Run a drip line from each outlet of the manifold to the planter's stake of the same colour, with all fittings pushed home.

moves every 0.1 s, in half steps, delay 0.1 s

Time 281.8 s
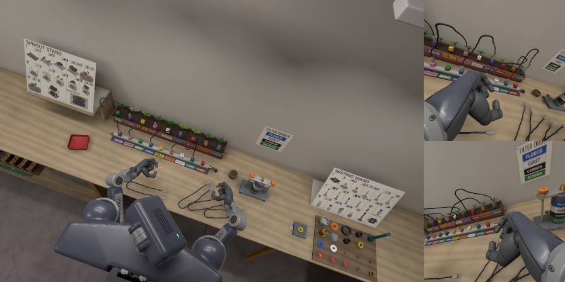C558 R556819364427554542551502586012t518528607i517566608m507544574r490540567l479539560e537838274 L477820386584554497498497400011t517472606i517434608m506456574r490459566l478461560e441837298

R497494469502488500500 L475490481505516497500
L489496492
R501500496500498500500
hold
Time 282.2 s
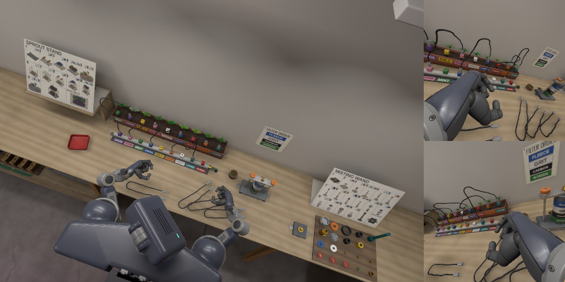C558 R555818358424553538545500590012t518528607i517566608m507544574r490540567l479539560e536837274 L473818383584553491489500401011t517472606i517434608m506456574r490459566l478461560e442837300

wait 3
R502500498 L500500500
hold
L500500498
hold
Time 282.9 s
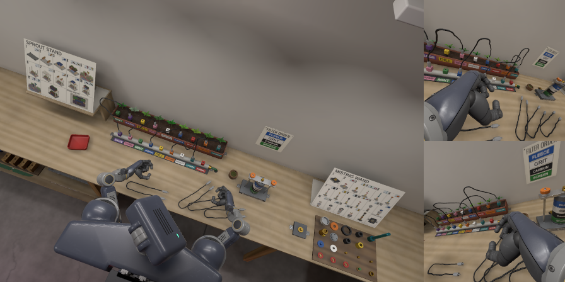C558 R555818358424553538545500590012t518528607i517566608m507544574r490540567l479539560e536837274 L473818383584553491489500401011t517472606i517434608m506456574r490459566l478461560e442837300

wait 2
B500507500
B500519500
B500533499
B499545499
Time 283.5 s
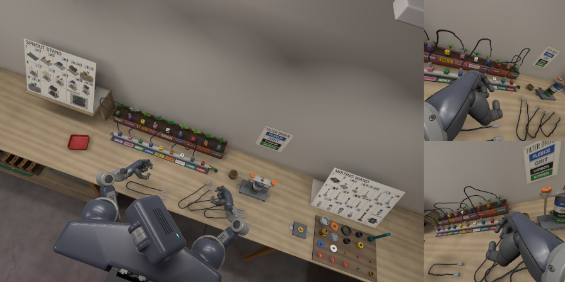C558 R553818359424553538545501589012t518528607i517566608m507544574r490540567l479539560e533837275 L471818383584553491489500401011t517472606i517434608m506456574r490459566l478461560e438837301

B499554500
B499558500
B500558499
B500555499
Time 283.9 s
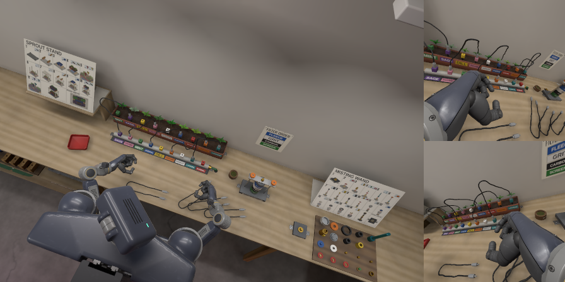C558 R530818365424553538545500589012t518528607i517566608m507544574r490540567l479539560e511837281 L447818390585553491489500401011t517472606i517434608m506456574r490459566l478461560e417837308

B499548499
B499538500
B500526500
B500512500
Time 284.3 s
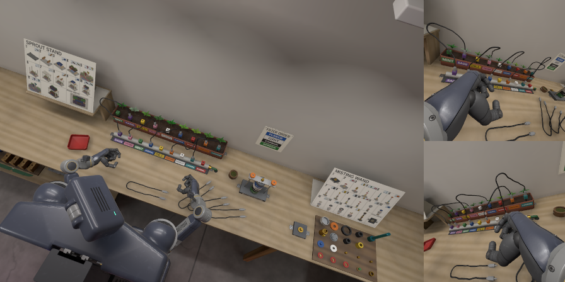C558 R507818372424554538545500589012t518528607i517566608m507544574r490540567l479539560e488837288 L425819397585552490489500401011t517472606i517434608m506456574r490459566l478461560e394837314

L509498497
hold
hold
L494500499500500500500
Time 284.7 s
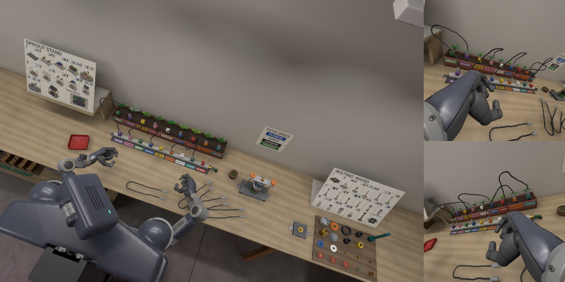C558 R507818372424553538545501589012t518528607i517566608m507544574r490540567l479539560e487837288 L425818397584553490488500401011t517472606i517434608m506456574r490459566l478461560e393837314

hold
hold
hold
hold
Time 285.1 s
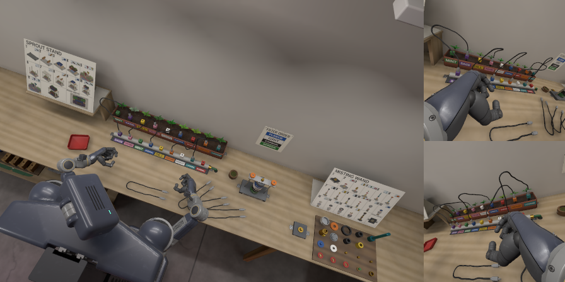C558 R506818372424553538545500589012t518528607i517566608m507544574r490540567l479539560e487837288 L424818397584553490488500401011t517472606i517434608m506456574r490459566l478461560e393837315

R500498498497498493500
R498494502493496484500
R495494505485492471500
R492496509480490462500
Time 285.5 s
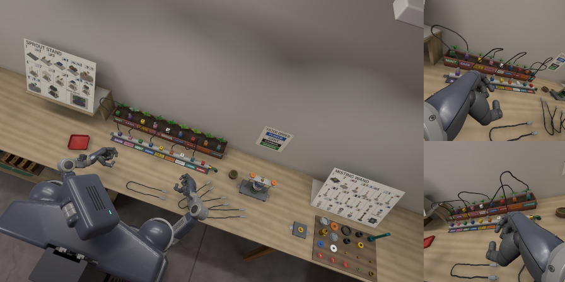C558 R507818372427558535544500590012t518528607i517566608m507544574r490540567l479539560e490838288 L424818397584553490488500401011t517472606i517434608m506456574r490459566l478461560e393837315

R490502510477490457500
R488508512475490455500
R483518513476490453500
R479526513478492451500
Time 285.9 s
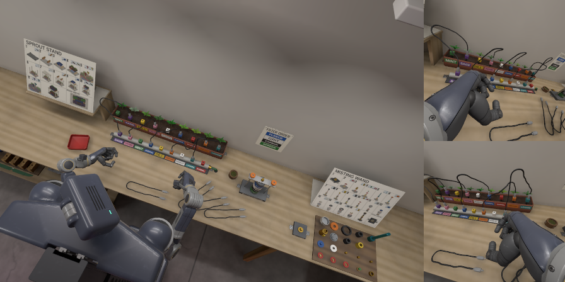C558 R505820374451586515536504593012t518528607i517566608m507544574r490540567l479539560e508836297 L424818397584553490488500401011t517472606i517434608m506456574r490459566l478461560e393837314

R476534508478492451500
R475540506478494451500
R473546501480496452500e509494518
R470552495482496452500e499498508
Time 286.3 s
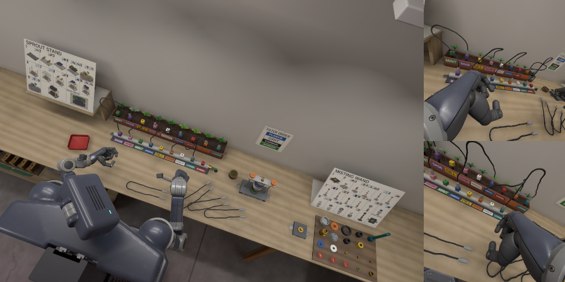C558 R501829376485599497533508594012t518528607i517566608m507544574r490540567l479539560e512834302 L424818397584553490488500401011t517472606i517434608m506456574r490459566l478461560e393837314

R470554489486494455500e488504500
R467554482487494457500
R468554476487496457500
R468556474489494457500
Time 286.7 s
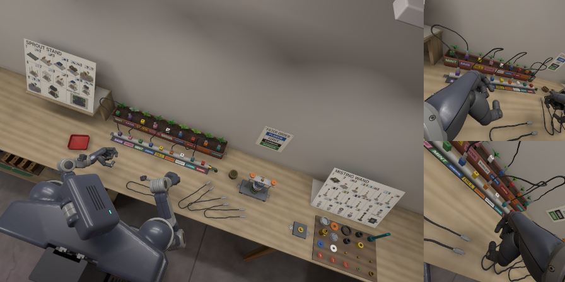C558 R496841373520597486532508594012t518528607i517566608m507544574r490540567l479539560e508835301 L424818397584553490488500401011t517472606i517434608m506456574r490459566l478461560e393837315

R469558470494492456500
R471558468495492457500
R477554471495490460500e442508439
R481548478496490465500e424502426
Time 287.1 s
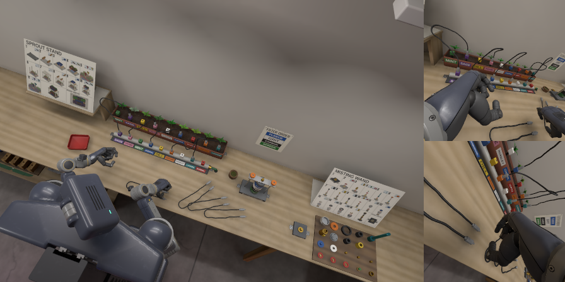C558 R490854366551584482528503596012t518528607i517566608m507544574r490540567l479539560e498837290 L424818397584553490488500401011t517472606i517434608m506456574r490459566l478461560e393837315

R488534486499492471500e432498437
R494520491499494482500
R499510496499496492500
R500504498
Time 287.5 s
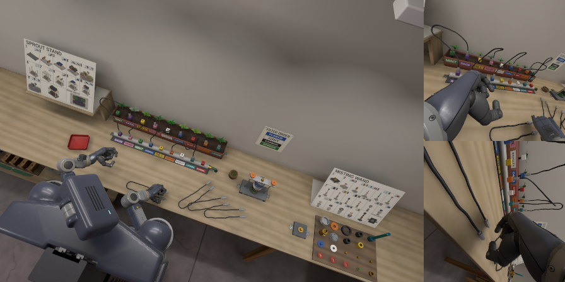C558 R488860364566573484523501597012t518528607i517566608m507544574r490540567l479539560e488837281 L424818397584553490488500401011t517472606i517434608m506456574r490459566l478461560e393837315

hold
hold
R501522496500500498500
R501542492
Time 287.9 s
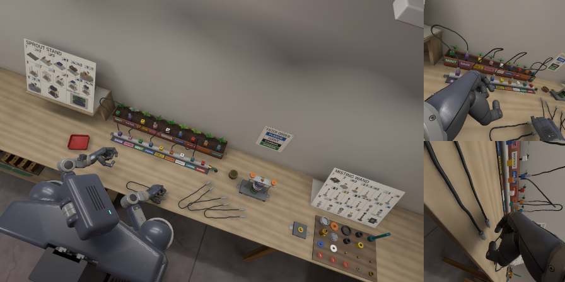C558 R488860364566573484523500597012t518528607i517566608m507544574r490540567l479539560e488837281 L424818397584553490488500401011t517472606i517434608m506456574r490459566l478461560e393837315

R501538492500500498500
R501524494
R499514494
R497508491t500504500i501496500
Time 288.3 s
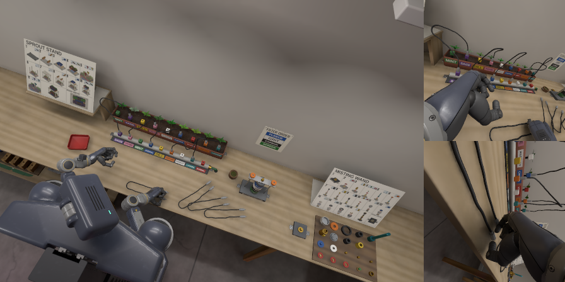C558 R489868363568572484523500597012t518528607i517566608m507544574r490540567l479539560e485836276 L424818397584553490488500401011t517472606i517434608m506456574r490459566l478461560e393837315

R499504494t500505500i501495500
R501502496i501495500
R500502498i500495500
Ri500495500
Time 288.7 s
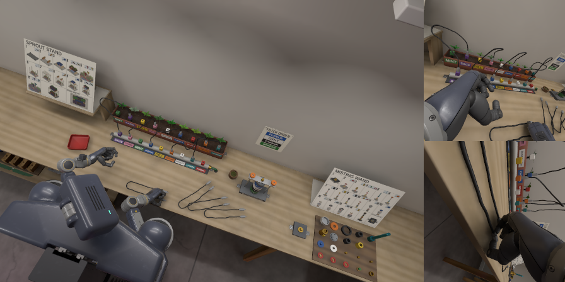C558 R488869362567572484523500597006t518532607i518562608m507544574r490540567l479539560e484836275 L424818397584553490488500401011t517472606i517434608m506456574r490459566l478461560e393837315

Rt500502500i500495500
Rt500499500i500499500
Rt501505497i501494496m500500499r500501498l500500499
Rt502511494i503488493m500500497r500500497l500500497
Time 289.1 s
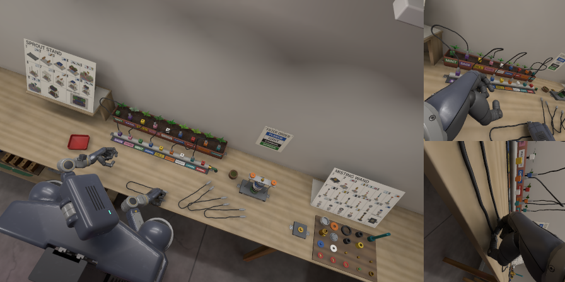C558 R488869362567572485523499597004t517533607i518559608m507544574r490540567l479539560e484836275 L424818397584553490488500401011t517472606i517434608m506456574r490459566l478461560e393837315

Rt502516491i503485490r500500497
Rt502515492i502485491m500500497r500500497l501500497
Rt502516492i501484491m500500497r500500497
R500500500t503521487i503479486m500500497r500500497l501501498
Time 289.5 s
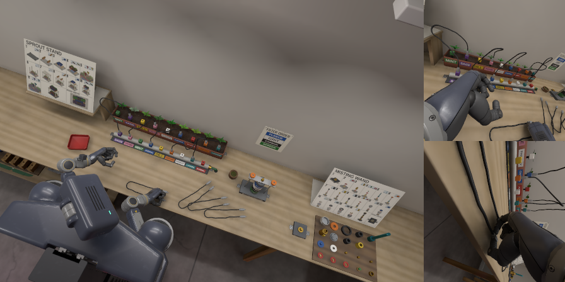C558 R488869362567572485523499597002t518534606i520558607m507544571r490540563l479539557e484836275 L424818397584553490488500401011t517472606i517434608m506456574r490459566l478461560e393837315

R502492502t503523485m500500497r500500497l500500498
R505472505t503524484i504478484m500500497l500500498
R507446507t502521487i504480487m500500497r500501497l500500498
R513430506501502504500t502517490i503484490m500500497l500501498
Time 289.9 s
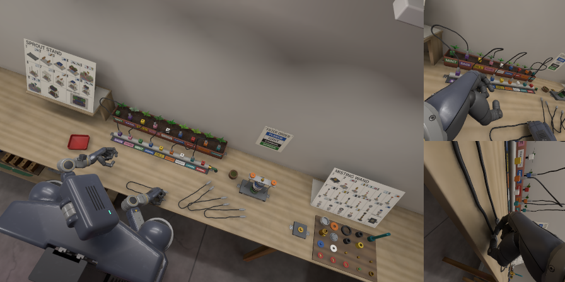C558 R489866363567572484523500597002t518534607i519558608m507544567r490540560l479540554e485836276 L424818397584553490488500401011t517472606i517434608m506456574r490459566l478461560e393837315

R526422503506506511500t501512493i502488493m500500497r500501497l500501498e513504521
R533432498511514520500l500501498e501500508
R535454496514520533500t501513492i502487492m500501498r499501499
R537474498517524542500r499502499l500501499
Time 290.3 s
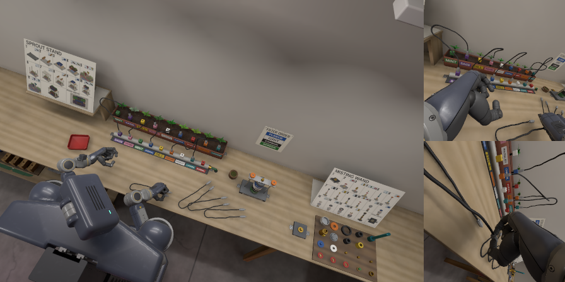C558 R493851364560579484528498596002t518534607i519558609m507544563r490541556l478541551e488837281 L424818397584553490488500401011t517472606i517434608m506456574r490459566l478461560e393837315

R537486498520528546500t502511494i500488493m500501500
R539492499520528548500
R537496498518526550500r500501500
R536498500518526550500
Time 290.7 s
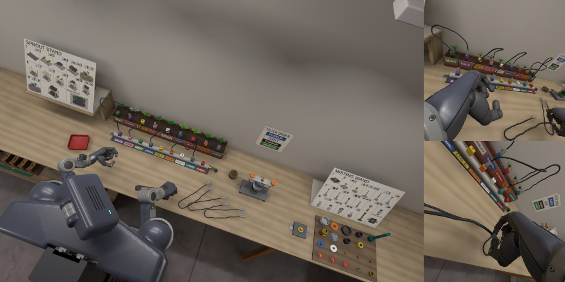C558 R501848364521597489550499587002t517534606i518557609m507545562r490543555l478542550e480836279 L424818397584553490488500401011t517472606i517434608m506456574r490459566l478461560e393837314

R534498502518524548500
R530496501516522548500
R524490502516520549500
R517482507516518548500
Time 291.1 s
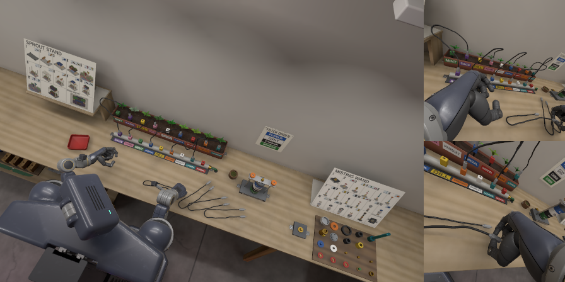C558 R507847365483599501563510577002t518534606i518557608m507545562r490543556l478542550e479836282 L424818397584553490488500401011t517472606i517434608m506456574r490459566l478461560e393837314

R508470510514514547500
R498456510514512547500
R487438514517510544500
R475424516515506539500
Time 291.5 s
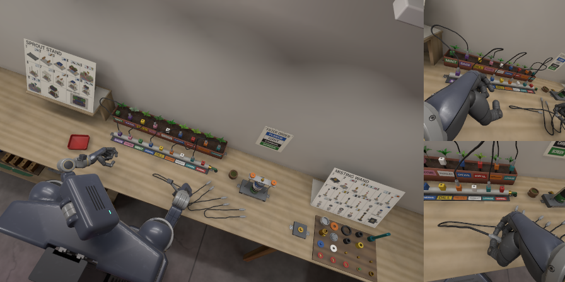C558 R507839368451586516565525572002t518534606i518557608m507545562r490543556l478542550e489837286 L424818397584553490488500401011t517472606i517434608m506456574r490459566l478461560e393837314

R467414516514502533500e592496518
R460406517516500527500t501512494i502488492e599490524
R456402517515500521500t501515493i503486491e600482534
R452400518514498515500t502517490i501483488
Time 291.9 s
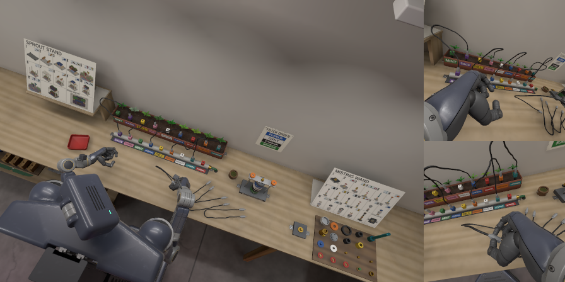C558 R500822372435572525561531573002t518534606i521557609m507545562r490543556l478542550e505836290 L424818397584553490488500401011t517472606i517434608m506456574r490459566l478461560e393837314

R452400516514496511500t504520488i499482487
R452400516515496509500t504521486i503480485
R452398516515496505500t504523485i505479484
R452394516516494501500
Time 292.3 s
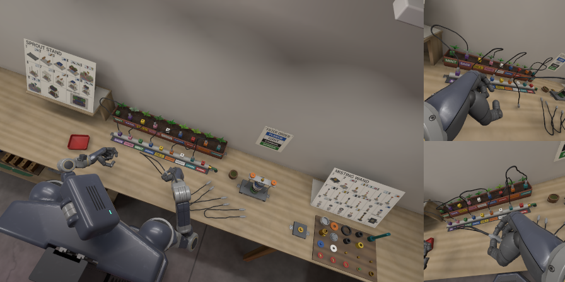C558 R488797377428563531557527578001t518535606i519557608m507545562r490543556l478542550e530824310 L424818397584553490488500401011t517472606i517434608m506456574r490459566l478461560e393837314

R452392516519494497500t503523485e557408605
R454392516519494493500e561384594
R457394515522494488500e564364576
R463406512523494486500e547374555
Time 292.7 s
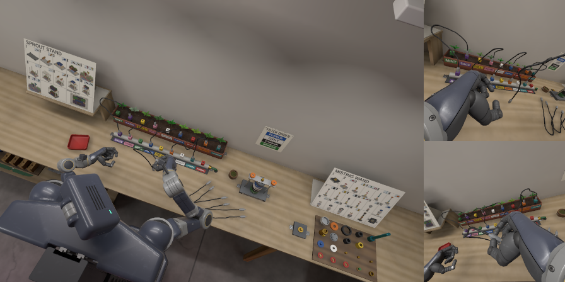C558 R478773381430561536554513583001t518535606i518557608m507545562r490543556l478542550e544799331 L424818397584553490488500401011t517472606i517434608m506456574r490459566l478461560e393837314

R477432506516496489500e529406530
R487460502512498492500e519442509
R496482499e510476500
hold
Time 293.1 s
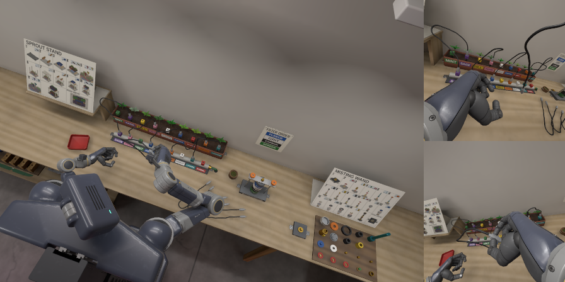C558 R474761383434563541552499585001t518535606i518557608m507545562r490543556l478542550e548784335 L424818397584553490488500401011t517472606i517434608m506456574r490459566l478461560e393837314

Rt503519488i505481486
Rt502515491i504485489m500500499r500501499
R498500498t501511495i502489493
Rt501510495
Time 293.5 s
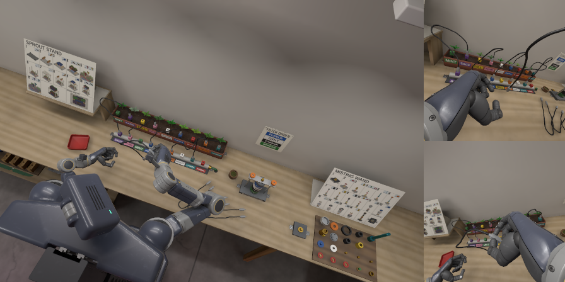C558 R474760383434563541552499585001t518535606i518557608m507545562r490544555l478542550e548784335 L424818397584553490488500401011t517472606i517434608m506456574r490459566l478461560e393837314

hold
hold
hold
hold
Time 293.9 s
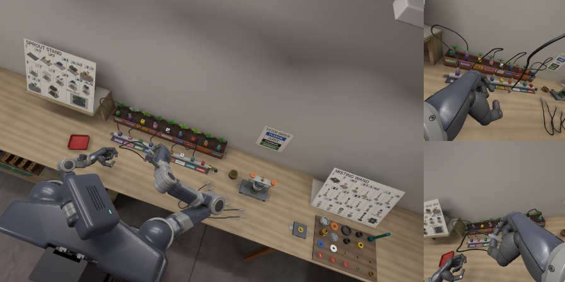C558 R474760383434563541552499585002t518534606i518557608m507545562r490544555l478542550e548784335 L424818397584553490488500401011t517472606i517434608m506456574r490459566l478461560e393837314

hold
Rm500500501r500499501
hold
hold
